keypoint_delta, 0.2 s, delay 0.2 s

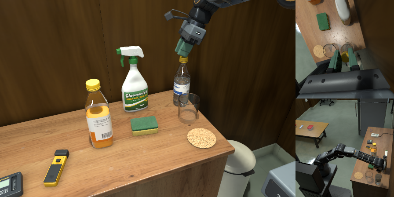R 122 312 781, -40 91 -10, -20 2 98, 21. Camera 550, -1 55 83, 100 2 0

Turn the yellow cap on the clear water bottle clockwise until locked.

R499512500499500500500501500
